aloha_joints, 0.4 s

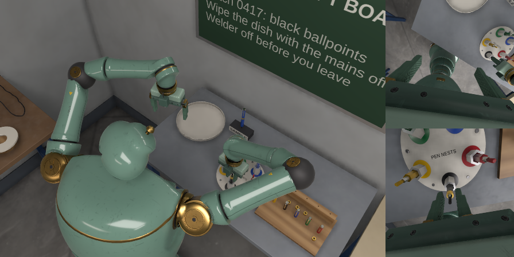R joints -44 127 34 130 112 -68 104, 370 -268 954, 0 0 -100, -34 -94 0, 24. L joints 129 11 -92 89 -98 117 -140, 412 -1 1201, 0 0 -100, 0 -100 0, 110. Torso joints 326. Base. Camera -318 -401 2166, 56 24 -79, 36 -93 -3
[2.257, 0.197, -1.600, 1.556, -1.707, 2.036, -2.448, 1.00, -0.772, 2.221, 0.599, 2.268, 1.956, -1.191, 1.815, 0.22, 0.326, 0.000, 0.000, 0.000]

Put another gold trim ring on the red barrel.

[2.256, 0.196, -1.600, 1.556, -1.707, 2.036, -2.447, 1.00, -0.665, 2.174, 0.604, 2.278, 2.080, -1.287, 1.778, 0.22, 0.326, 0.000, 0.000, 0.000]
